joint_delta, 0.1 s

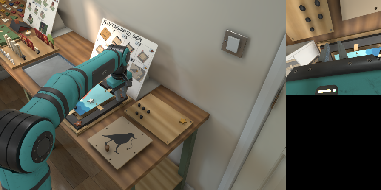R joints 42 8 98 0 74 -63, 559 -447 887, 0 0 -100, -35 94 0, 26. Base. Camera -246 -197 1642, 68 -31 -67, -41 -91 0

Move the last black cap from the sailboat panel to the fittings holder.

R440473532502495560500 B500500500
